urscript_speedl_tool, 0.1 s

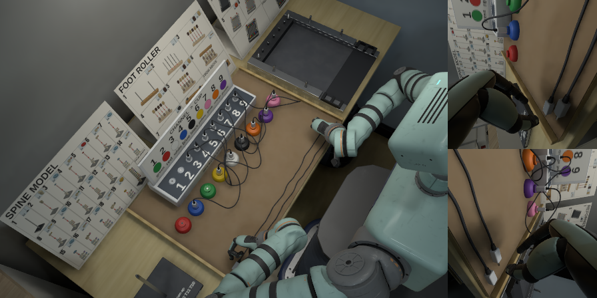R 265 1213 674, 36 77 53, -83 0 56, 12, tips 13 22 104, 13 56 105, 5 37 62. L -26 1214 242, -36 76 -54, 83 0 -56, 12, tips 13 -22 105, 13 -57 105, 5 -37 63. Base. Camera 1273, -5 90 44, 100 5 0

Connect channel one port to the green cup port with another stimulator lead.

speedl(in_tool([0.000, 0.000, 0.000, 0.00, 0.00, 0.00]), a=5) # right
rq_move(216) # right
set_thumb([0.000, 0.000, 0.000]) # right
set_index([0.000, 0.000, 0.000]) # right
set_middle([0.000, 0.000, 0.000]) # right
speedl(in_tool([0.000, 0.000, 0.000, 0.00, 0.00, 0.00]), a=5) # left
rq_move(217) # left
set_thumb([0.000, 0.000, 0.000]) # left
set_index([0.000, 0.000, 0.000]) # left
set_middle([0.000, 0.000, 0.000]) # left
set_base([0.000, 0.000, 0.00])
